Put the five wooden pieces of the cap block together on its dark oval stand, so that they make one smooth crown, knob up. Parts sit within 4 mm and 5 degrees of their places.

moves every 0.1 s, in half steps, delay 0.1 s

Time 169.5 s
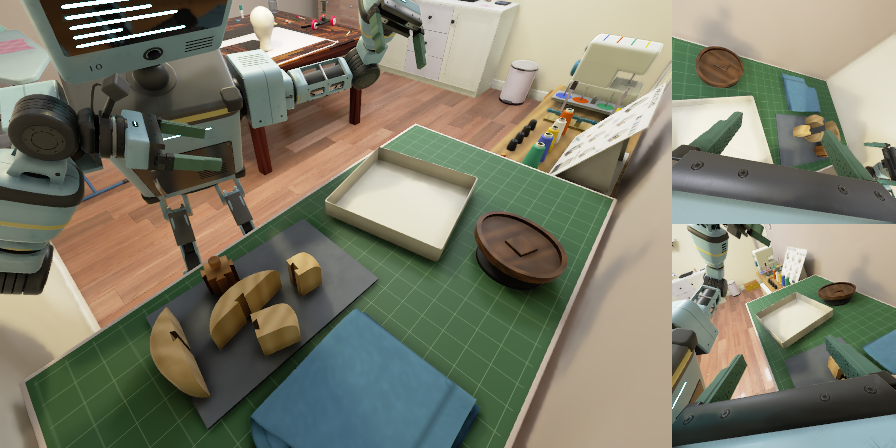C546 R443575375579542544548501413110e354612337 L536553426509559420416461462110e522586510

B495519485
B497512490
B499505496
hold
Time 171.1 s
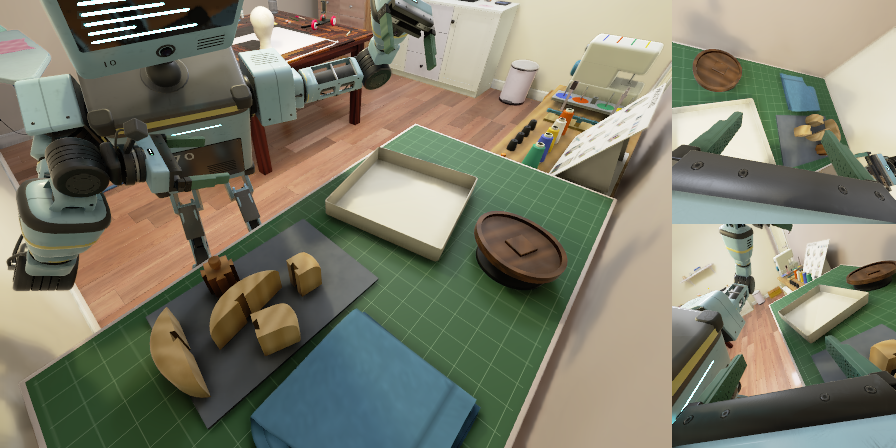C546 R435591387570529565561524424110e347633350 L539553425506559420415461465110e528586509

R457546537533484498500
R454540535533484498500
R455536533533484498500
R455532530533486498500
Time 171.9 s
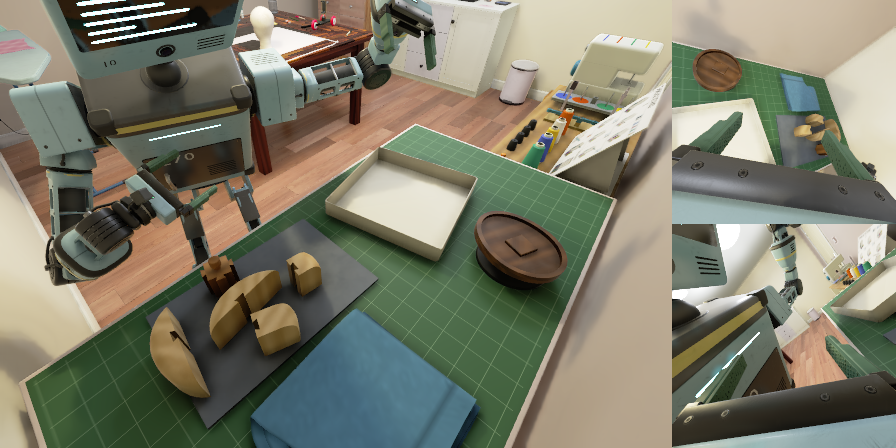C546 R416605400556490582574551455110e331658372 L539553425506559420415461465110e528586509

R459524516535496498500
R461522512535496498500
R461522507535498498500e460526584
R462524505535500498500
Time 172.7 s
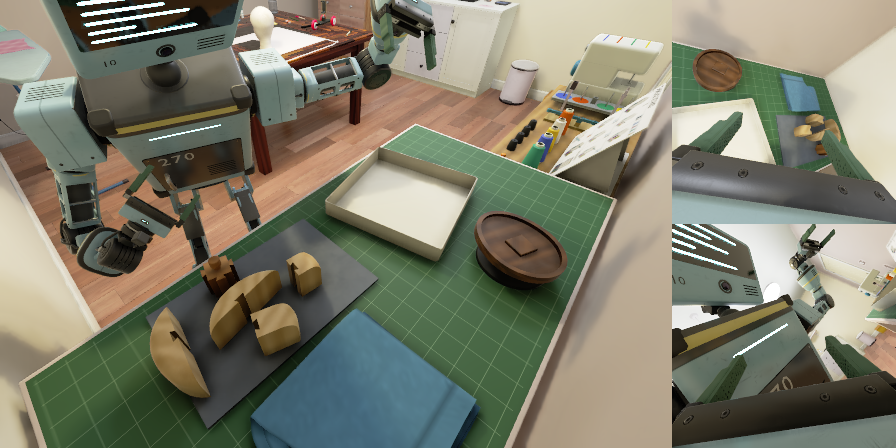C546 R398617403555445563575565491110e308669412 L539553425506559420415461465110e528586509

R466528498534504502500
R464530497534506502500
R464532497534508502500
R464534499534510502500
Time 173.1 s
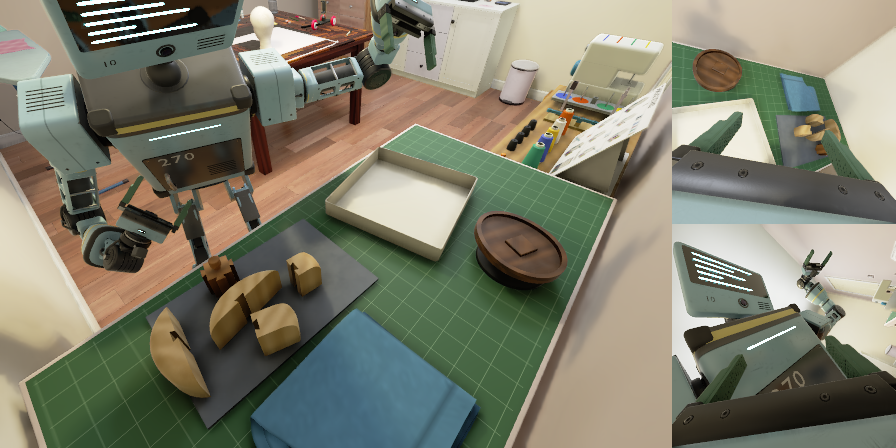C546 R391622402558433546574567503110e301666424 L539553425506559420415461465110e528586509

R462536500535510505500
R462538500535510505500
R462538500532512505500
R460538501532512505500
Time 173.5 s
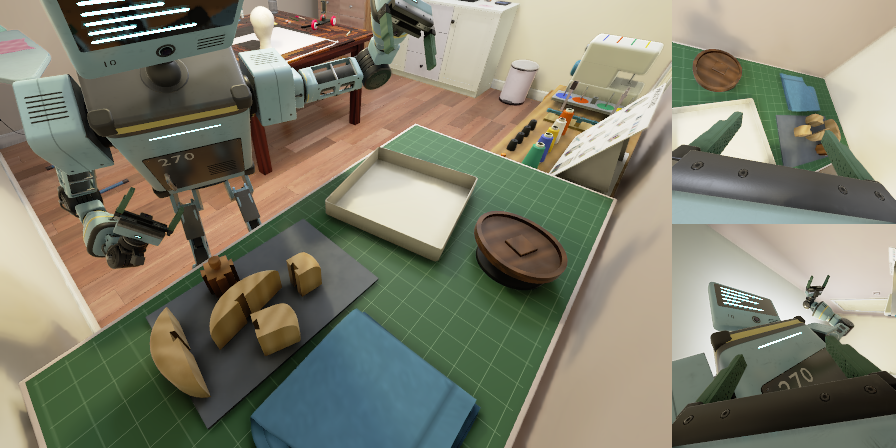C546 R381631402565426520572567516110e292657444 L539553425506559420415461465110e528586509

R456540503533512507500
R454540506532514508500
R454538509531514507500
R461532510526512506500
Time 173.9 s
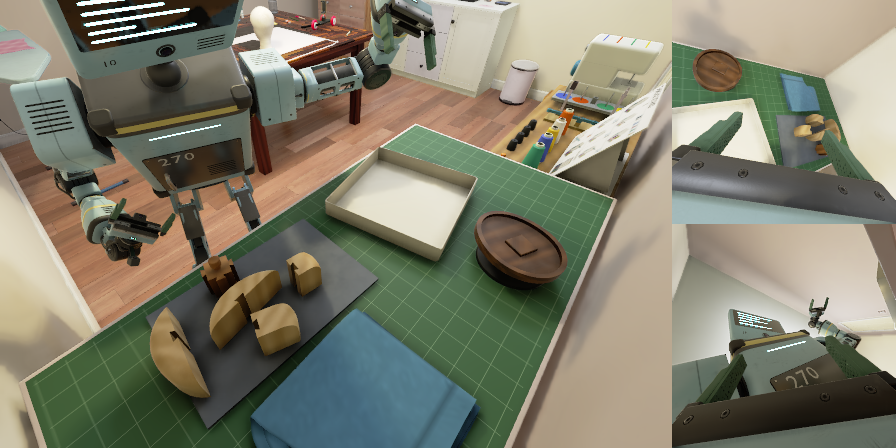C546 R373639403569428498570567524110e287649454 L539553425506559420415461465110e528586509

R471524507519508505500
R483512505510504503500
R494504501
hold
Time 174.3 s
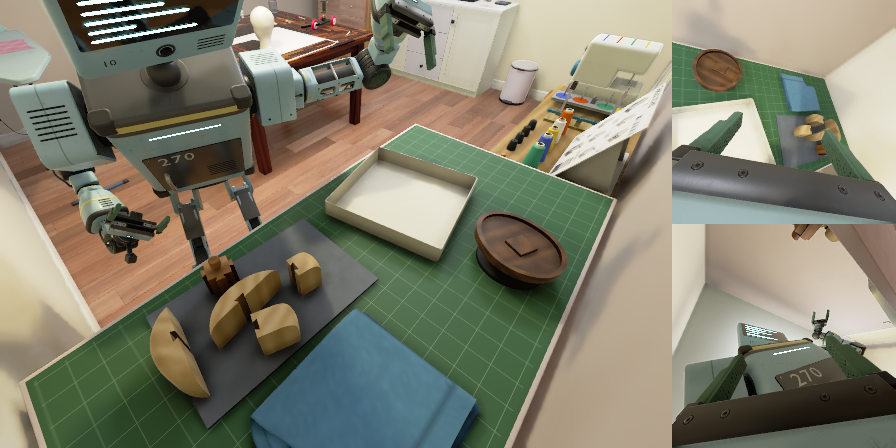C546 R367643404571431485570566528110e285641462 L539553425506559420415461465110e528586509

hold
B501500500
B508503500
B522508500
B536513499
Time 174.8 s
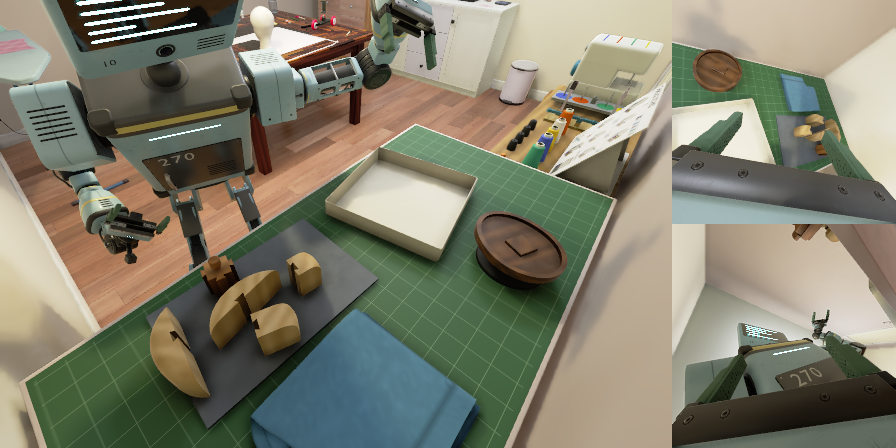C546 R368643404571431485570566528110e286641461 L539553425507559420415462465110e529586508

B546517499
B550519499
B549518499
B541515499
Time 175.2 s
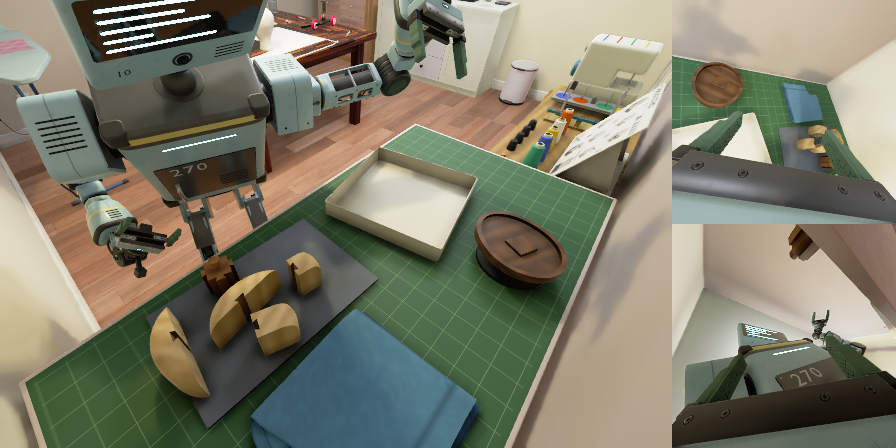C546 R382643390571431485570566528110e300642447 L554553410506559420415461465110e543586494

B529511499
B514505499
hold
hold
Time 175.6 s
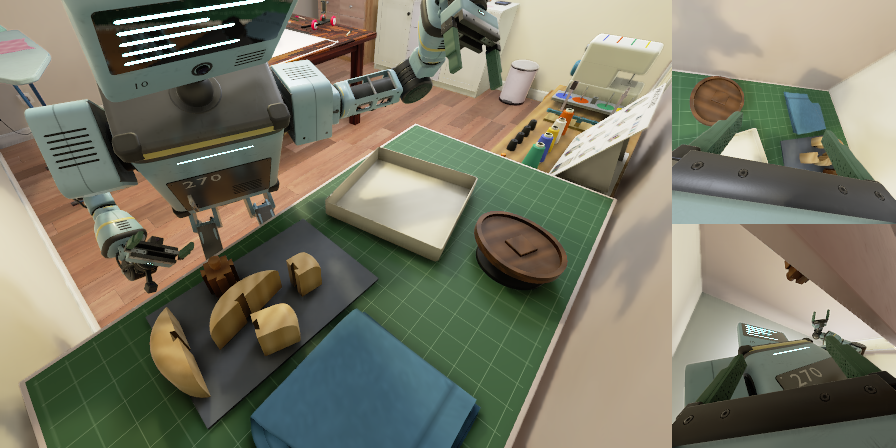C546 R393643379571431485570566528110e310642438 L565554399506560420415461465110e554586484

hold
hold
hold
hold
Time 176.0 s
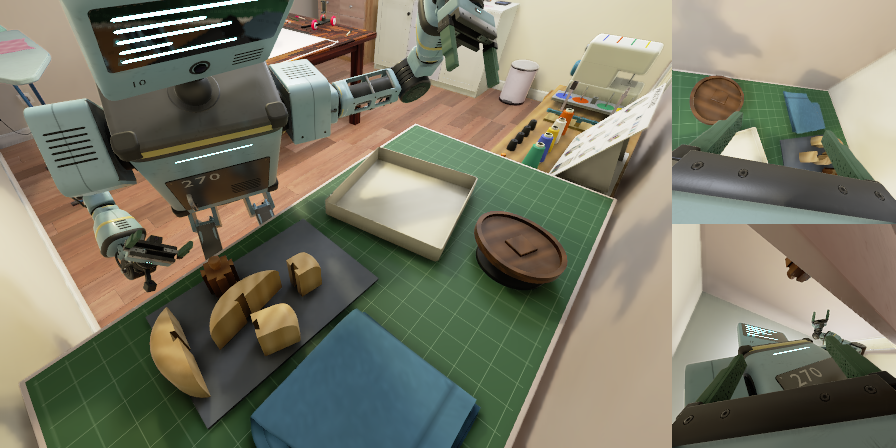C546 R392643380571431485570566528110e310642438 L564553400506559420415461465110e554586484

hold
hold
hold
hold
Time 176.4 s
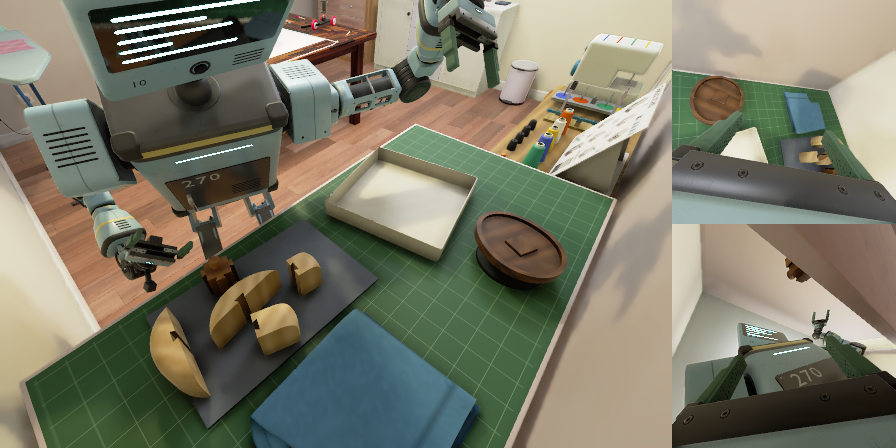C546 R392643380571431485570566528110e310642438 L564553400506559420415461465110e554586484

L500504500500502500500
L500508500501504498500
L501514498501506498500
L501518498501508498500
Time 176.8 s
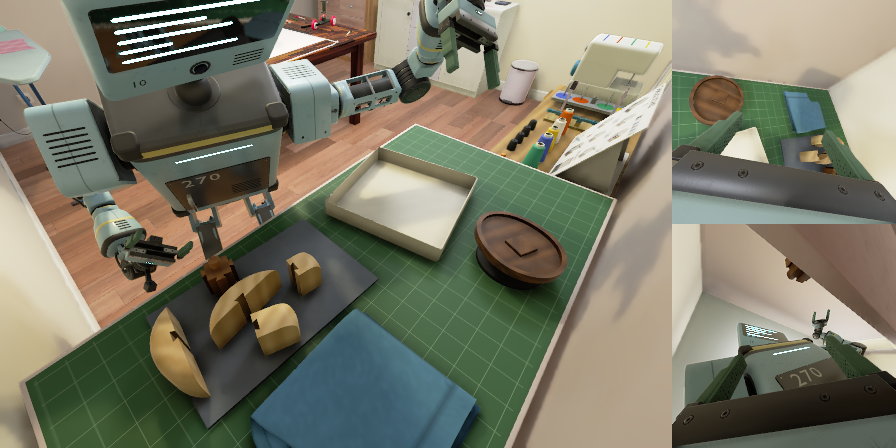C546 R392643380571431485570566528110e310642438 L564555400505560420414462467110e554587484

L503524497503510497500
L503528497503514497500
L501532496503516497500
Re500500500 L499538494503518497500e502526494
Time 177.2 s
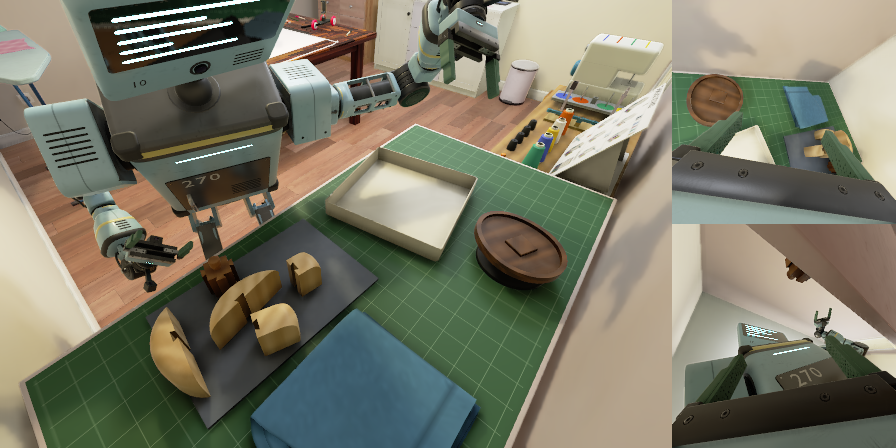C546 R392643380571431485570566528110e310642438 L564560399499561421410464474110e554591484

L496542492503522497500e503530490
L493544489501526496500e502534491
L491548485501528496500e503534487
L487552484499532494500e503538484
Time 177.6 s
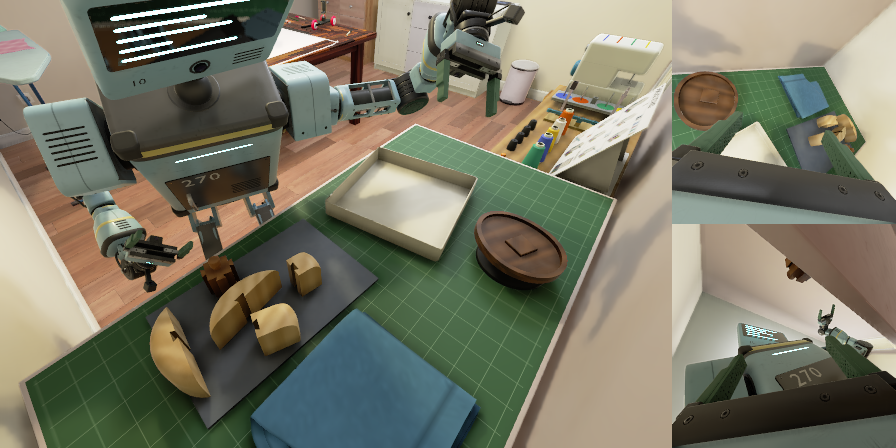C546 R392644380571431485570566528110e310642438 L563570397487562423406468490110e554598482

L482552480498536493500e501536486
L476554475495538493500e501536483
L470554473492540494500e501542477
L463552470491544495500e501542470
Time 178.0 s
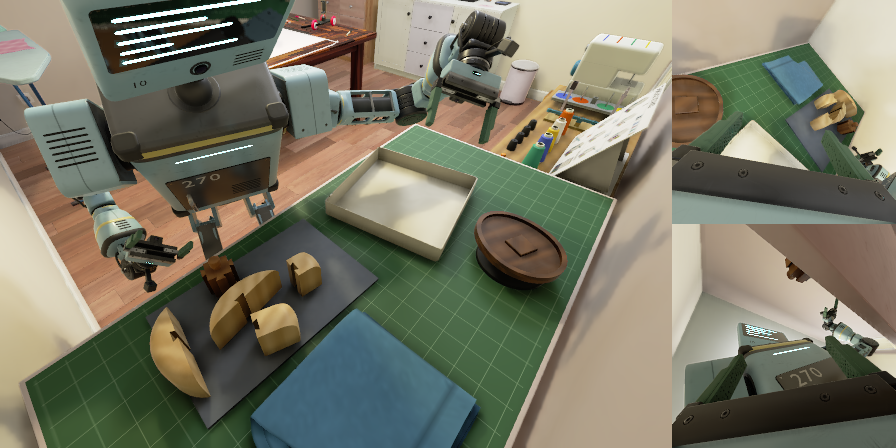C546 R392643380571431485570566528110e310642438 L560580393471562427405472513110e555604479

L455552466489546494500e502540463
L449548464485548493500e500542459
L444544462482550493500e500538456
L439540461481552495500
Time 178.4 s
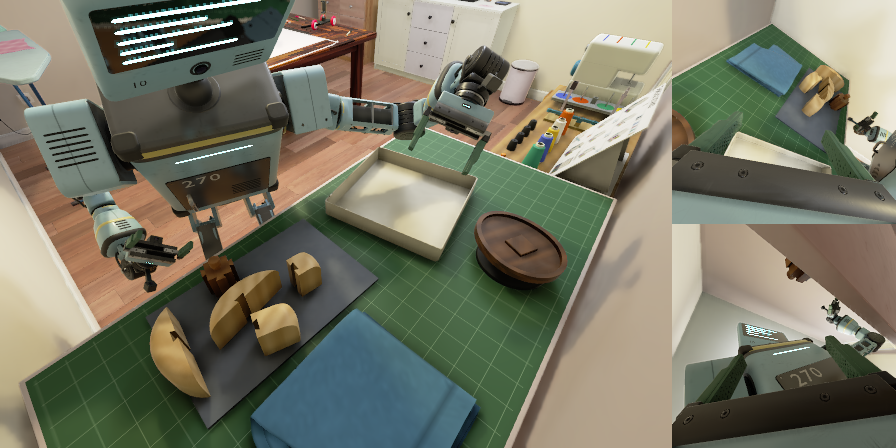C546 R392643380571431485570566528110e310642438 L549592384447557437417481552110e555616469

L435536460481552498500
L432532457480550499500e498526439
L430528459480548499500e497520441
L430524459480548499500e497514438
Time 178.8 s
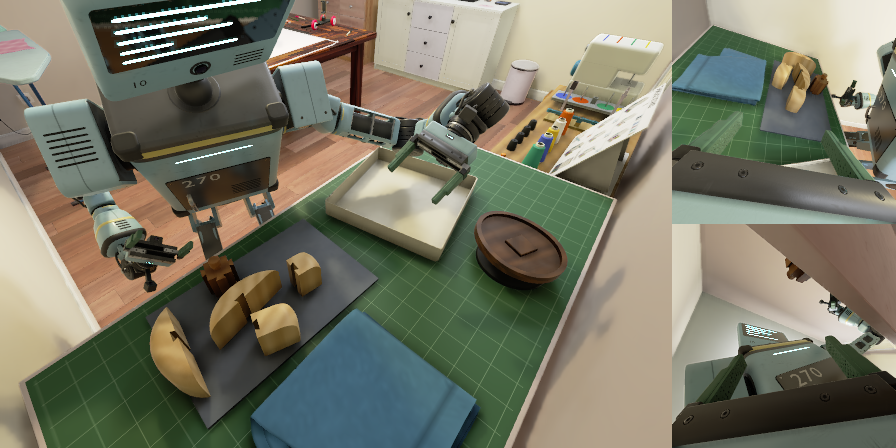C546 R392643380571431485570566528110e310641438 L534600375427550454443493582110e555621456

L429520460483546499500e496508432
L431516462487542500500e496502432
L429514463487542500500e494496431
L433512466488542498500e494488431
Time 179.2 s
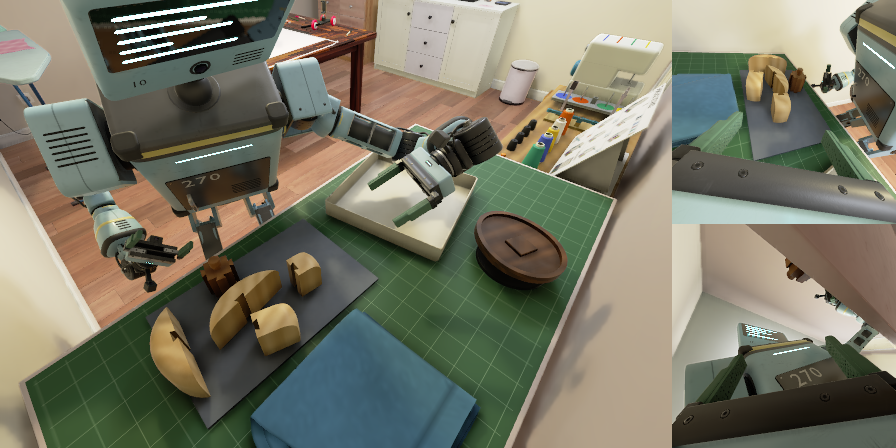C546 R392643380571431485570566528110e310642438 L521604367416546473471503596110e554622444

L432510470490540497500e492482431
L432510473491538495500e491478436
L435510475491538495500e489474434
L437510479492538494500e488470436
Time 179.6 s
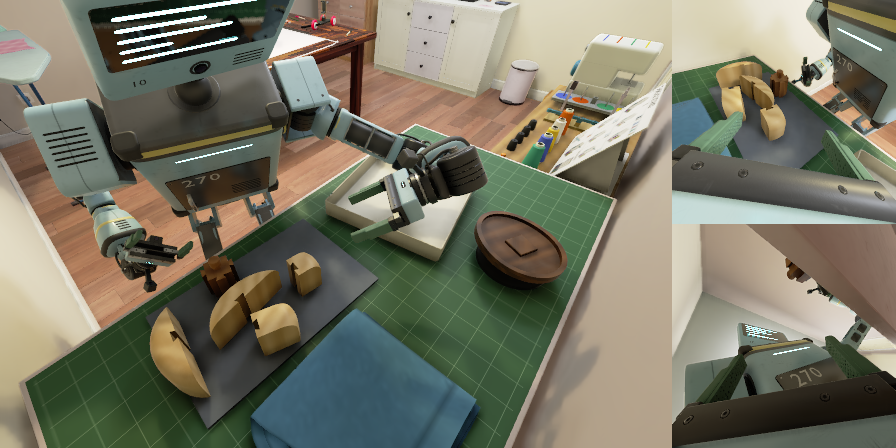C546 R392643380571431485570566528110e310642438 L504607359412548500506512599110e552617425

L440510482492536494500e485464439
L445510486494534492500e484462443
L449512490495534491500e483458445
L455512492496532489500e482456449
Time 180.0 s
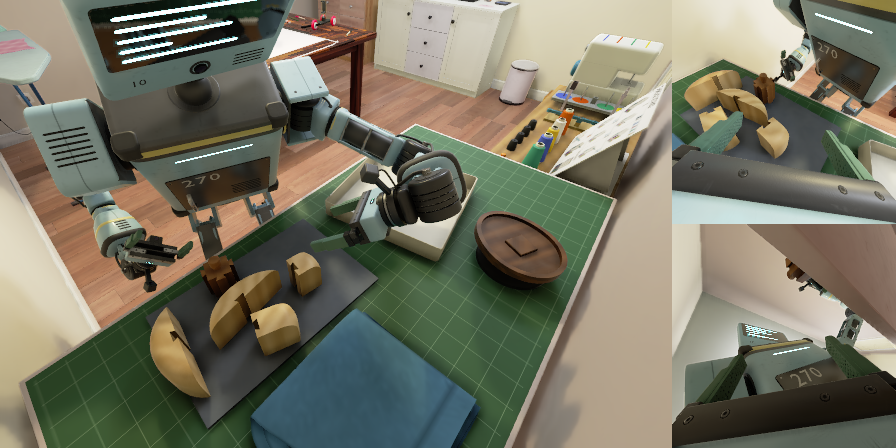C546 R392643380571431485570566528110e310642438 L491609356418553522535516593110e548609412

L459510493496530489500e480458452
L465512495496528489500e480456458
L471512497496526489500e482454465
L477510497497522487500e481452466
